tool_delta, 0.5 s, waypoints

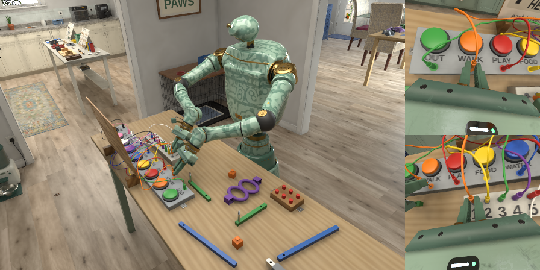R -198 762 1168, -53 71 -46, -65 0 76, 10. L -175 773 1002, -63 72 -30, -42 0 91, 11. Base. Camera 836, -3 50 86, 100 6 0

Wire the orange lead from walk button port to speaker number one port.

R487500513500500500490 L487501513500500500489 B500500500
